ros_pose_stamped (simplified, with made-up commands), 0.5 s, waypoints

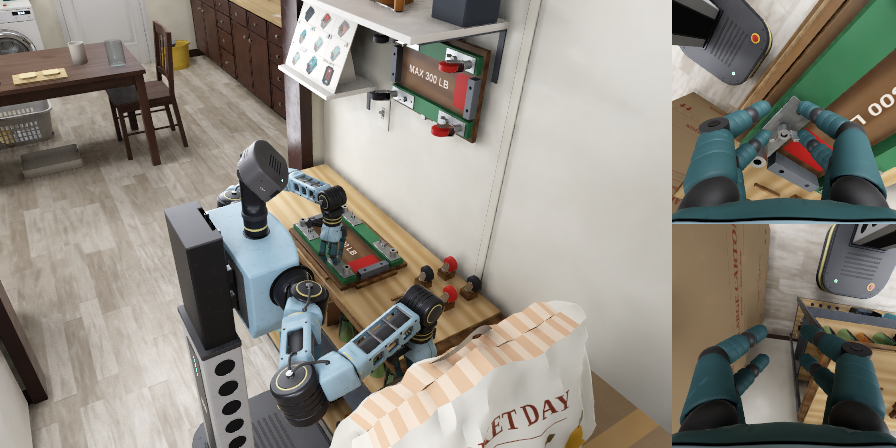R 232 -450 162, 1 0 -100, -16 99 0, 33, tips 19 -25 131, 19 25 131, -19 25 131, -19 -25 131. L 347 120 78, 0 -1 -100, 76 65 0, 27, tips 18 22 131, 19 -22 131, -19 -22 131, -19 23 131. Base. Camera -330 -1045 1129, 42 71 -57, 86 -51 1
right_pose: {position: {x: 0.2315, y: -0.4505, z: 0.1616}, orientation: {x: -0.079, y: 0.997, z: 0.000, w: 0.003}}
right_gripper: {position: 0.0335}
right_thumb: {thumb_x: 0.0189, thumb_y: -0.0247, thumb_z: 0.1310}
right_index: {index_x: 0.0186, index_y: 0.0250, index_z: 0.1312}
right_middle: {middle_x: -0.0186, middle_y: 0.0253, middle_z: 0.1311}
right_ring: {ring_x: -0.0186, ring_y: -0.0253, ring_z: 0.1307}
left_pose: {position: {x: 0.3475, y: 0.1204, z: 0.0778}, orientation: {x: 0.421, y: 0.907, z: -0.004, w: 0.003}}
left_gripper: {position: 0.0272}
left_thumb: {thumb_x: 0.0184, thumb_y: 0.0217, thumb_z: 0.1312}
left_index: {index_x: 0.0186, index_y: -0.0217, index_z: 0.1308}
left_middle: {middle_x: -0.0186, middle_y: -0.0223, middle_z: 0.1311}
left_ring: {ring_x: -0.0186, ring_y: 0.0229, ring_z: 0.1313}
base: {forward: 0.0000, left: 0.0000, turn_left: 0.000}

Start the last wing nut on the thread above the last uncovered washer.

right_pose: {position: {x: 0.2320, y: -0.4505, z: 0.1616}, orientation: {x: -0.079, y: 0.997, z: 0.000, w: 0.003}}
right_thumb: {thumb_x: 0.0189, thumb_y: -0.0252, thumb_z: 0.1309}
right_index: {index_x: 0.0186, index_y: 0.0255, index_z: 0.1311}
right_middle: {middle_x: -0.0186, middle_y: 0.0254, middle_z: 0.1310}
right_ring: {ring_x: -0.0186, ring_y: -0.0254, ring_z: 0.1307}
left_pose: {position: {x: 0.3605, y: 0.1245, z: 0.0773}, orientation: {x: 0.726, y: 0.687, z: -0.003, w: -0.001}}
left_gripper: {position: 0.0275}
left_thumb: {thumb_x: 0.0184, thumb_y: 0.0219, thumb_z: 0.1313}
left_index: {index_x: 0.0186, index_y: -0.0218, index_z: 0.1307}
left_middle: {middle_x: -0.0186, middle_y: -0.0017, middle_z: 0.1233}
left_ring: {ring_x: -0.0186, ring_y: 0.0018, ring_z: 0.1233}
base: {forward: 0.0003, left: -0.0004, turn_left: 0.001}
